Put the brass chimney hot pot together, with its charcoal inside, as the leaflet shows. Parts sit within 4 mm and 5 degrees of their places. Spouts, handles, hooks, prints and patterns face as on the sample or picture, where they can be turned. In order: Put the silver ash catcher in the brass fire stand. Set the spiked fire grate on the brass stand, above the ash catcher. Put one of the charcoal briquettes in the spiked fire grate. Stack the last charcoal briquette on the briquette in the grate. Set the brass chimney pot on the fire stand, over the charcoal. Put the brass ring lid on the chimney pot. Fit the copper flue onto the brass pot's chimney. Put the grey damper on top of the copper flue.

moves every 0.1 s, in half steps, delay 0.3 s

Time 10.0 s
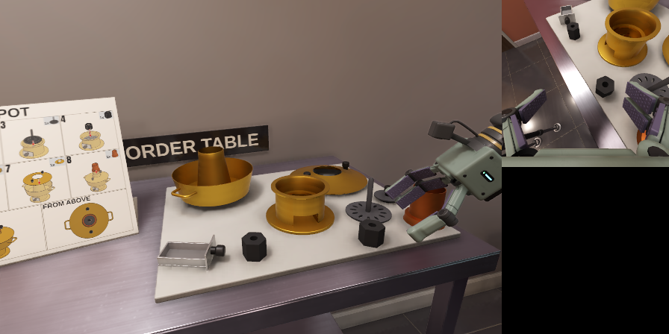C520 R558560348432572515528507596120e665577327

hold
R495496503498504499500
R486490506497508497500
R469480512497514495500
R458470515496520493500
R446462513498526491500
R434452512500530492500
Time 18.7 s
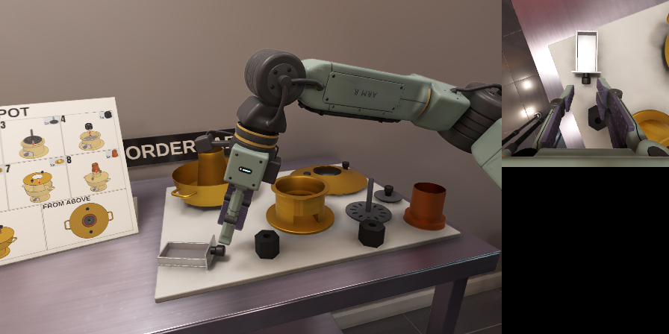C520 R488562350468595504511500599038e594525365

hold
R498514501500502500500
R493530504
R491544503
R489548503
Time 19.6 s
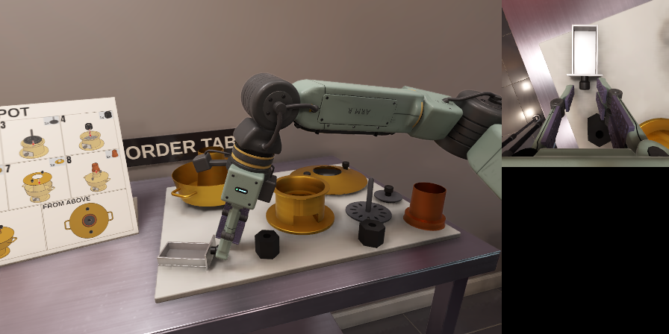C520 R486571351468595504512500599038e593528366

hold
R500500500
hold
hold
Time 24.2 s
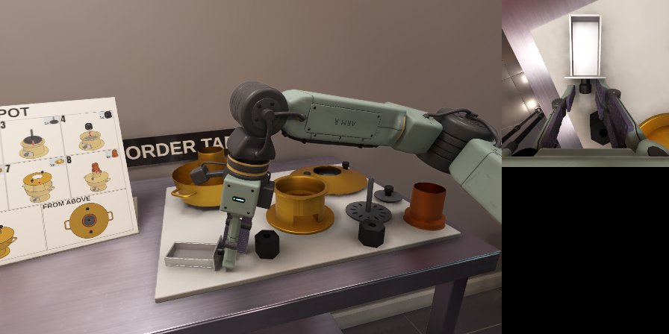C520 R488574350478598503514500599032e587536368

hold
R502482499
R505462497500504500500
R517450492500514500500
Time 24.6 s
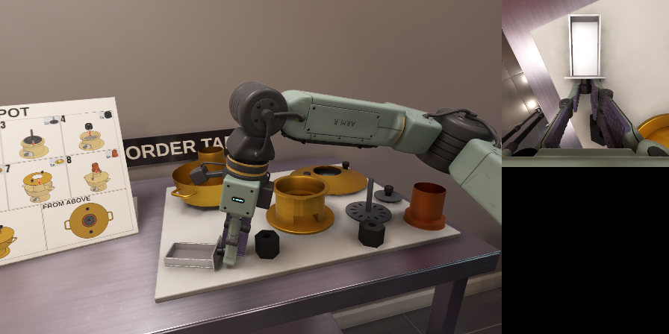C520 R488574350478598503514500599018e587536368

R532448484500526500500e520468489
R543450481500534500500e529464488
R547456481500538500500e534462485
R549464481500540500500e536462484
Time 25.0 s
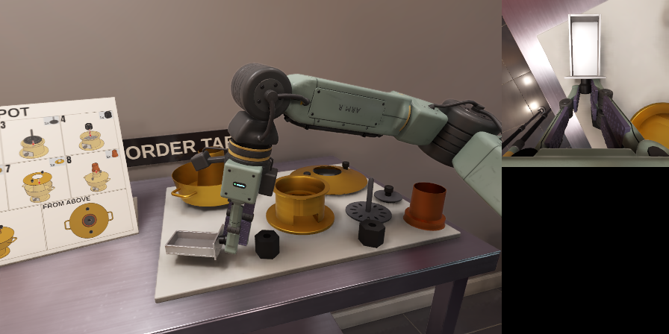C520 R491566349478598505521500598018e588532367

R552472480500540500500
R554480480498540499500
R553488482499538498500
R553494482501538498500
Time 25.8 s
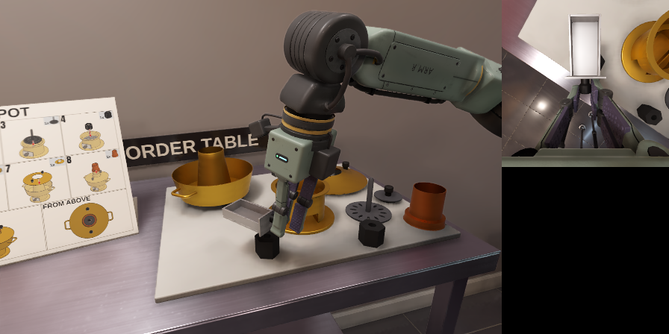C520 R512556341484597516569499572018e603518360

R539516495498540499500
R536520498500538500500
R530522503500538500500
R526524505500538500500e511504497
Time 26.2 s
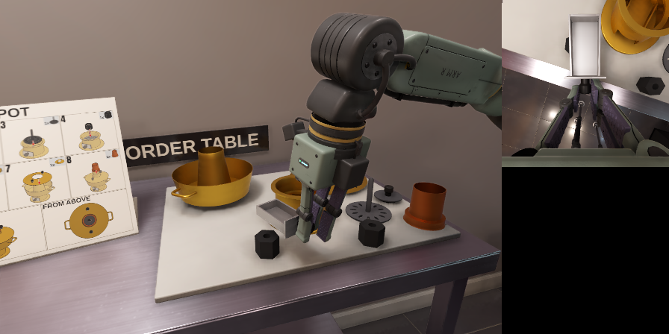C520 R521558339489598519587500549018e609519360

R521528508501536498500e499520510
R512534508501528498500e496522513
R508534509500518500500
R503534505500508500500
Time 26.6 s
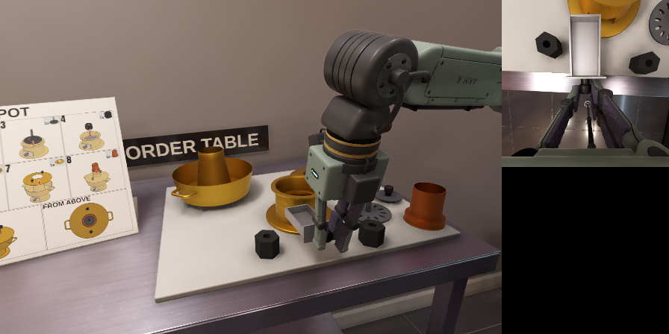C520 R527562339494598521596500527018e614517357

R502532507500504500500
R499520504
R499506502
hold
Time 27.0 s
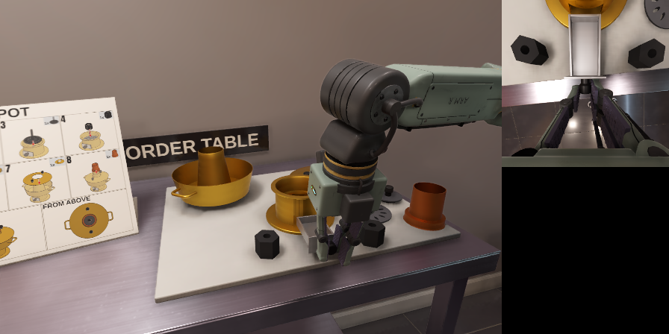C520 R529570341498598522599500512018e614521359

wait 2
R499500512
R497500524500502500500
R497500532
R496500534
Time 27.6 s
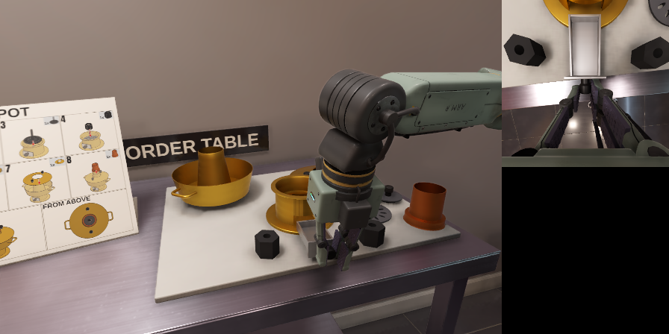C520 R529572341498598522599500512018e614522359

R494498540
R494500550
R494500555
R494500555
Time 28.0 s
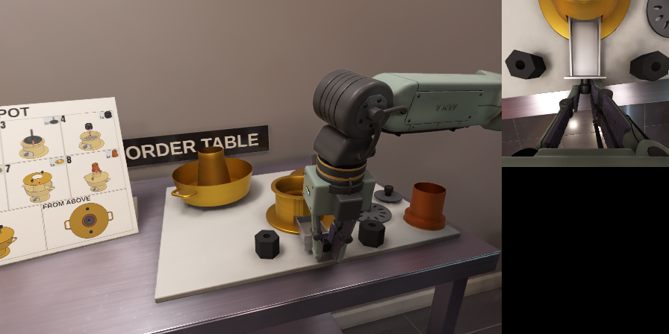C520 R528572347498598521599500511018e615523360

R495500546
R495502538
R496502528
R498502522e498512506
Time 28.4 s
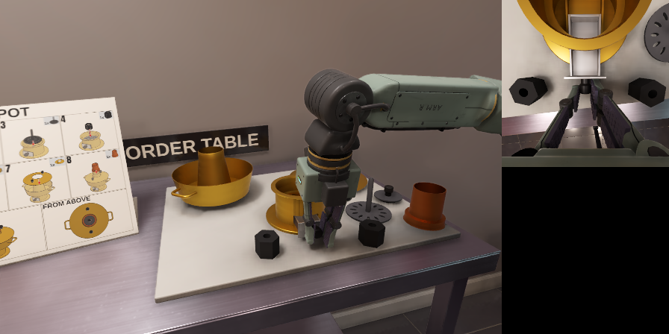C520 R527572358498598521599500511018e616525360

R499500512e499508504
R499500504
hold
hold
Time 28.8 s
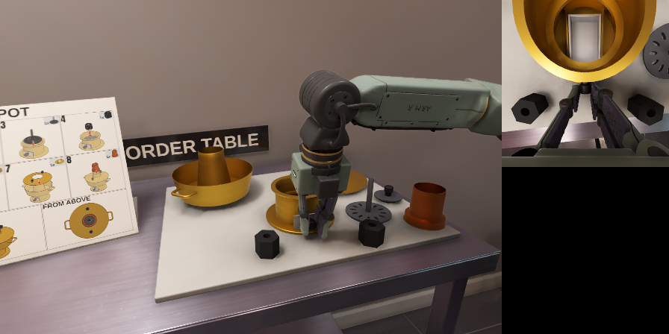C520 R526572365498598521599500511018e616527361

R500500500500500500515
hold
hold
hold
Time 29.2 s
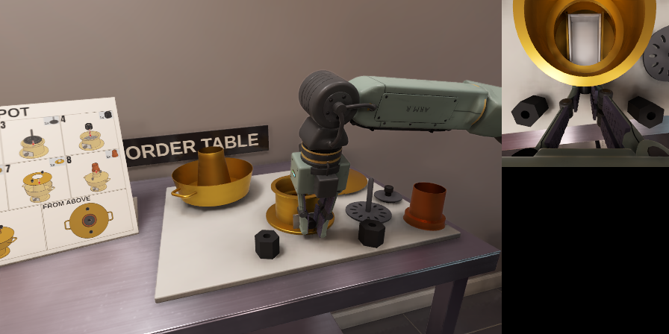C520 R526572365498598522599500511018e616527361

hold
hold
hold
hold
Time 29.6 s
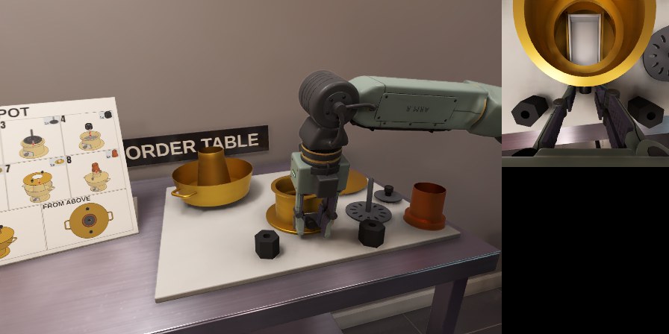C520 R526572365498598522599500511033e616527361

R499482496
R500462492
R501438488
R508426488502500501500
R526428497510498501500
R549442510518498501503
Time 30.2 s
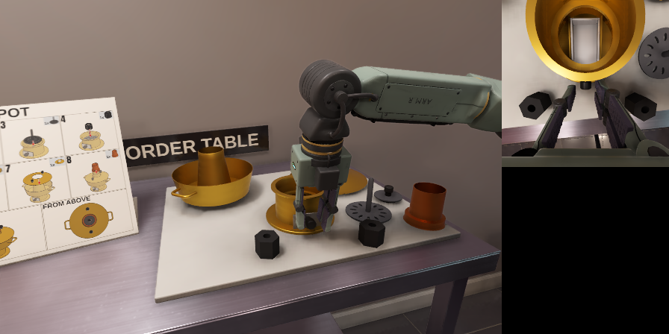C520 R526567364498598522599500511033e616525361

R572460525526496504500e574504470
R587474538530496505500e592522465
R593484544532494503500e599536461
R592486548530496503500
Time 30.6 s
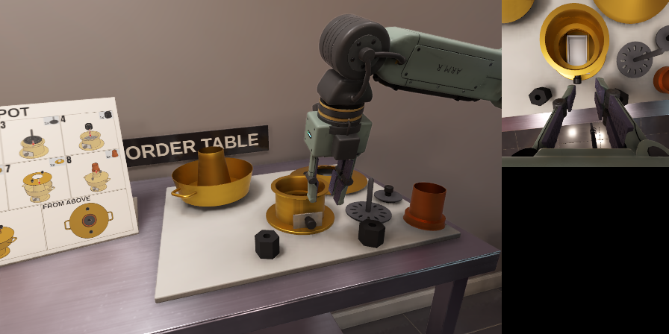C520 R533553364496595530599500512034e620519356

R581488543526496504500e588534449
R570490537522498502500e579512436
R554494529516498501500e560506445
R536494519510498501500
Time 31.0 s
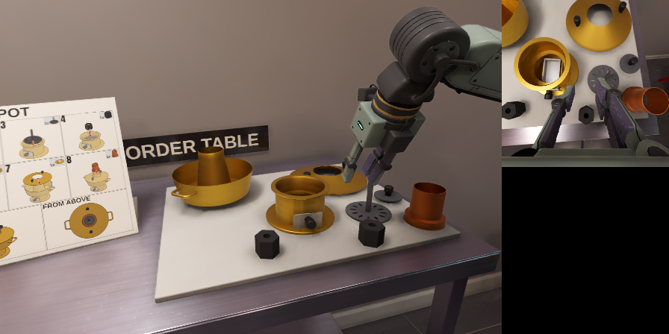C520 R552550374491586550599500516036e640526348

R518498510
R507500504502500501500
R500500500
hold
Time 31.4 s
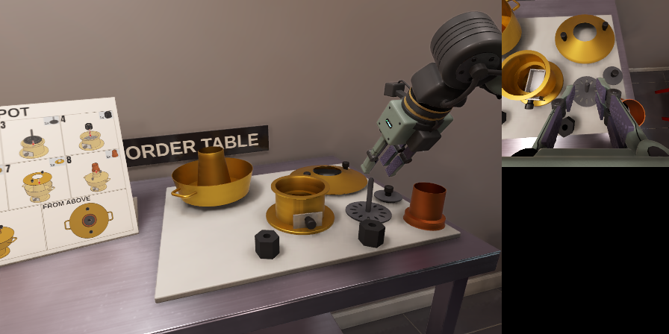C520 R562548379489580559598500518036e653529338

hold
R498514506
R499528512500502500500
R497540516
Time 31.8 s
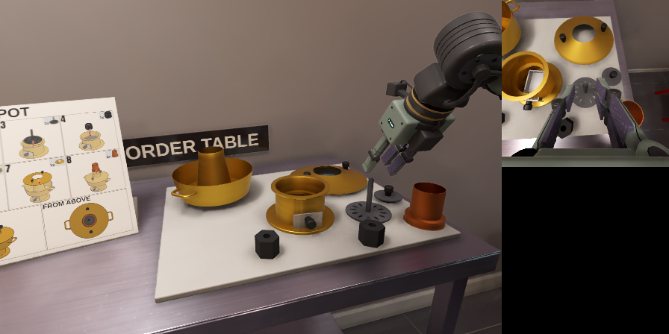C520 R562548379489580559598500518036e654530337

R497544518
R497544518
R497538516
R499530512
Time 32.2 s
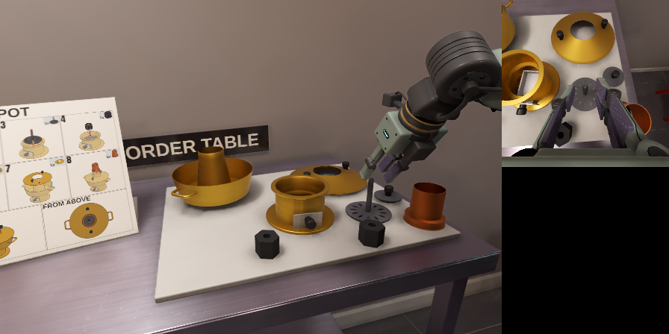C520 R562554381490580559599500517036e654532338

R498522508500500500464
R499512504
R499506502
hold
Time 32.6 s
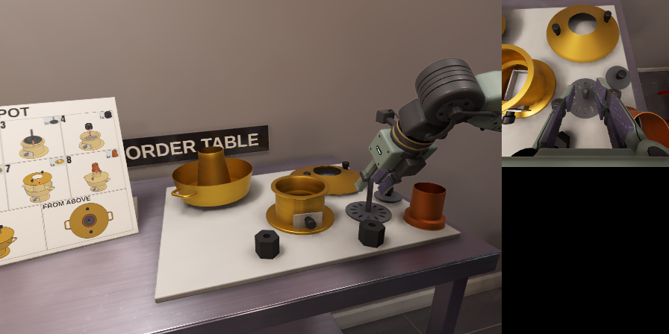C520 R561562385490580559599500517036e654535339

hold
hold
hold
R500482500500498500500
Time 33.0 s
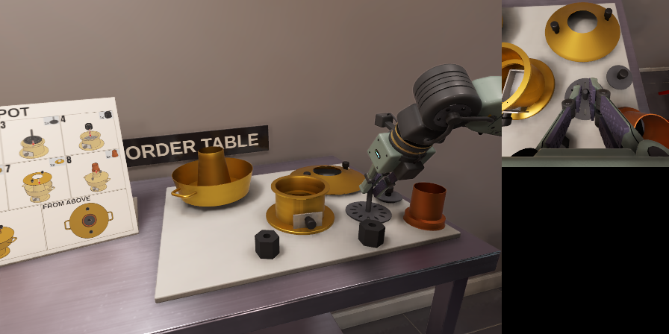C520 R561563385490580559599500517011e654536339

R499462498500496500500
R493436494500488500500
R487422488500480500500
R474414488500476500500
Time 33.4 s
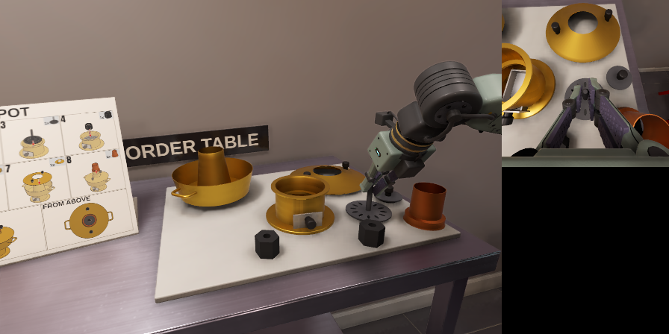C520 R561561385489580559598500518011e654536339

R459416492502474501500
R436432498502476501500e451470533
R419454505502480501500e438470542
R403478509500480500500
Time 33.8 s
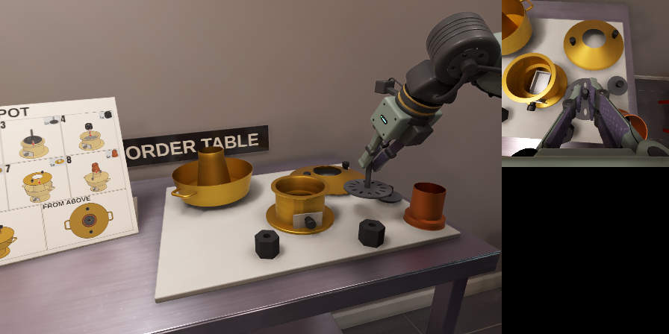C520 R557545383481580556595500531010e653531339

R403498509502478501500
R410508507501476502500
R421512506501478502500
R442510506500484500500
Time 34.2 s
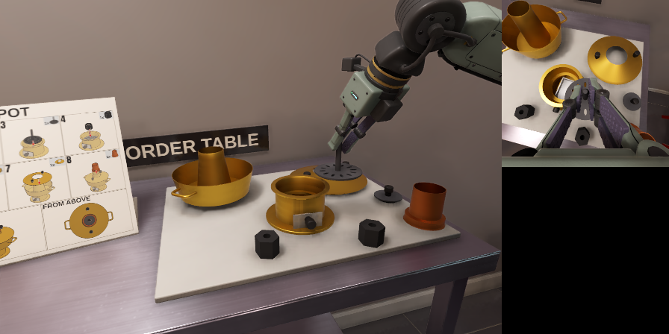C520 R543537384474581553590500544010e641525347

R460506503500488500500
R481502501
hold
hold
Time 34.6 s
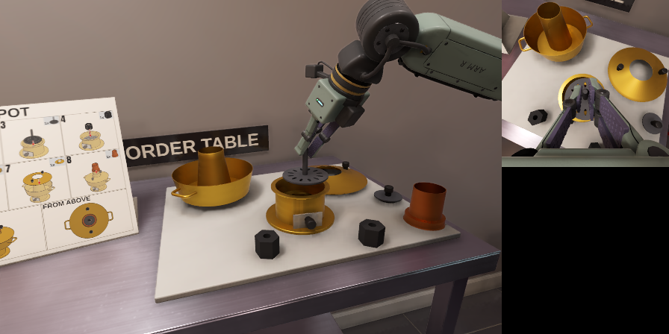C520 R525539385466580549582500557010e630525354

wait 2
R500512500
R500528500502500501500
R500538500
R500538500
